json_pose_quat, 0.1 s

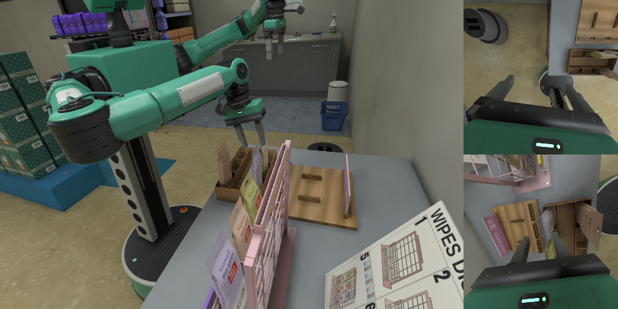R 583 -54 214, 25 4 -97, -95 -17 -25, 48. L 496 350 393, 0 0 -100, 0 -100 0, 110. Base. Camera 875 -636 562, -46 72 -51, 87 49 -9
{"right": {"position": [0.583, -0.054, 0.214], "rotation": [0.097, -0.759, 0.638, -0.082], "gripper": 0.048}, "left": {"position": [0.496, 0.350, 0.393], "rotation": [0.000, 1.000, 0.000, -0.001], "gripper": 0.110}, "base": [0.000, 0.000, 0.000]}

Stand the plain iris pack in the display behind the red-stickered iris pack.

{"right": {"position": [0.583, -0.053, 0.184]}}
